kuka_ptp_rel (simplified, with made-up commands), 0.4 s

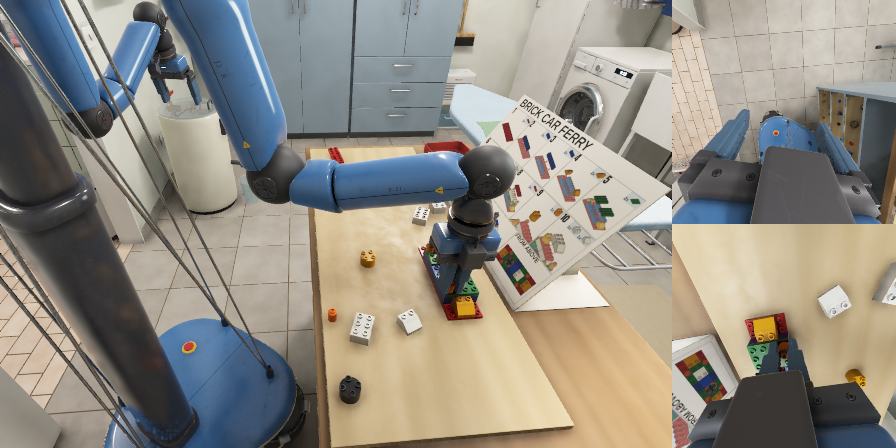R joints 74 9 98 0 -107 70, 191 -610 65, 0 0 -100, -59 81 0, 14. L joints 15 -3 129 0 -114 5, 412 304 160, 21 6 -98, 34 -94 2, 94. Torso joints 781. Base. Camera -294 -650 531, 69 39 -61, 51 -86 2

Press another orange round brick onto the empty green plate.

R: PTP_REL {A1 0.16, A2 0.26, A3 -0.45, A4 0.01, A5 0.19, A6 -0.15}
R: GRIP(0.3)
L: PTP_REL {A1 0.00, A2 -0.02, A3 0.05, A4 0.00, A5 -0.01, A6 0.00}
